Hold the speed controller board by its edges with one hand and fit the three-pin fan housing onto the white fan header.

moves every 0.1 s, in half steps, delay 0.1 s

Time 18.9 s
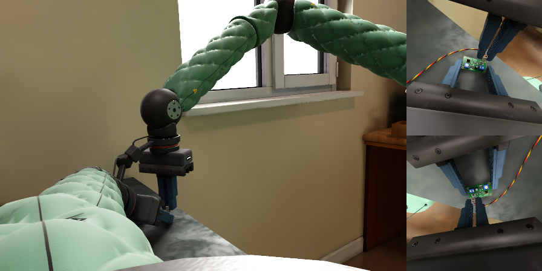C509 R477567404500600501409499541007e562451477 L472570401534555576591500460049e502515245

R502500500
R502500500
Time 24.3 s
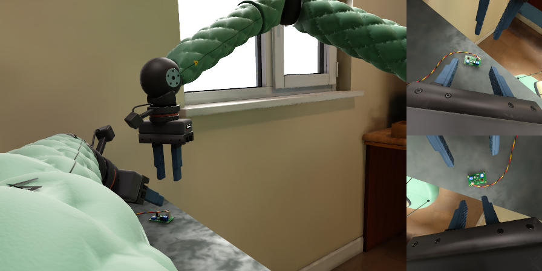C509 R478551407500600501409500541030e569444480 L467555391533556576592500460064e506511236

done
